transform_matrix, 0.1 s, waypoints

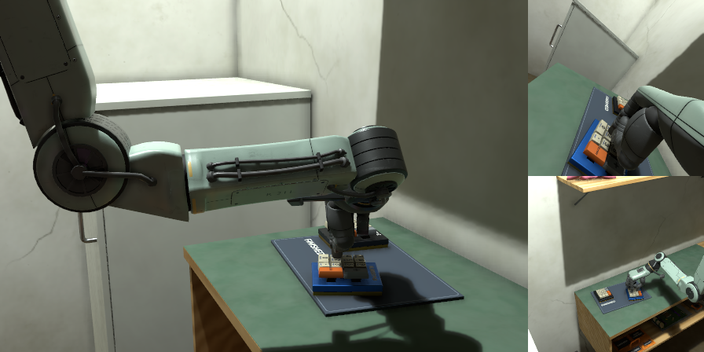R 558 50 56, 13 26 -96, 42 86 29, 0, tips 27 52 97, 23 56 148, 8 52 90, -13 49 80. Camera 62 -713 394, 42 88 -23, 90 -44 -2
matrix: -0.898 0.420 0.131 0.558 0.440 0.861 0.255 0.050 -0.006 0.287 -0.958 0.056; gripper: 0.000; thumb: 0.027 0.052 0.097; index: 0.023 0.056 0.148; middle: 0.008 0.052 0.090; ring: -0.013 0.049 0.080

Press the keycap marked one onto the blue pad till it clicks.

matrix: -0.894 0.431 0.122 0.558 0.448 0.861 0.240 0.050 -0.002 0.269 -0.963 0.040; thumb: 0.027 0.053 0.097; index: 0.022 0.060 0.150; ring: -0.013 0.048 0.081
